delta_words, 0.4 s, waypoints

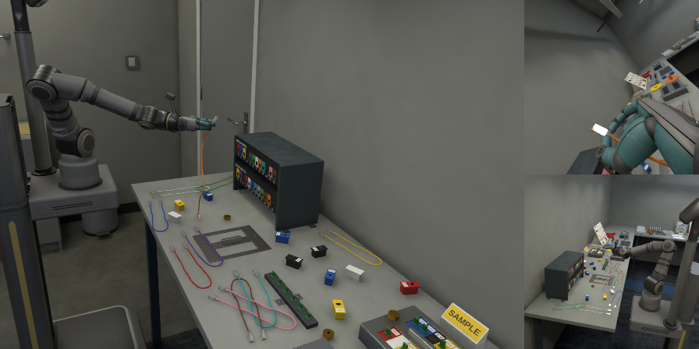R -137 336 1304, 90 8 42, 42 0 -91, 2, tips 16 28 91, 16 48 91, 6 38 53. Base. Camera 706, 2 36 93, 100 -5 0

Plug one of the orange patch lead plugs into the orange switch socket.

R right 11 down 120 near 39 tipnear 3 cw 15 tipleft 14 close 2t502515491i503486490m500500500 B500500500
